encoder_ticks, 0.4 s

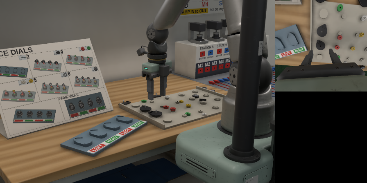R joints 15 17 22 130 -12 34 7, 413 32 91, 0 0 -100, 16 -99 0, 55. Torso joints 509. Base. Camera -608 863 507, 77 -56 -29, -59 -81 0
2213,2246,2296,3526,1916,2439,2124,55,509,0,0,2048

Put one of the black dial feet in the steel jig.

2173,2320,2260,3541,1855,2355,2155,55,509,0,0,2048
